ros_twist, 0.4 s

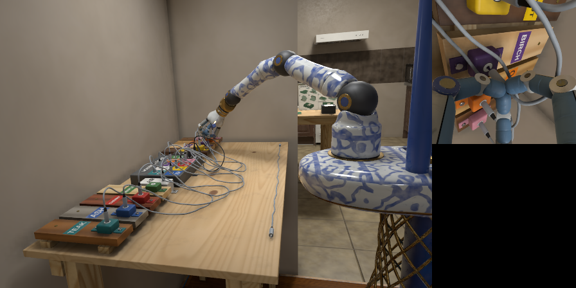R 681 -448 97, 66 -18 -73, 66 -31 68, 2, tips 0 -7 130, 9 4 133, -9 5 133. Base. Camera 248 988 395, 25 -94 -23, -97 -24 -6

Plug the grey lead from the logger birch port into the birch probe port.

twist: {linear: {x: 0.001, y: -0.001, z: -0.028}, angular: {x: 0.00, y: 0.00, z: 0.00}}
gripper: {position: 0.000}
thumb: {thumb_x: 0.000, thumb_y: 0.013, thumb_z: -0.010}
index: {index_x: -0.020, index_y: -0.012, index_z: -0.020}
middle: {middle_x: 0.018, middle_y: -0.011, middle_z: -0.020}
cmd_vel: {linear: {x: 0.000, y: 0.000}, angular: {z: 0.000}}
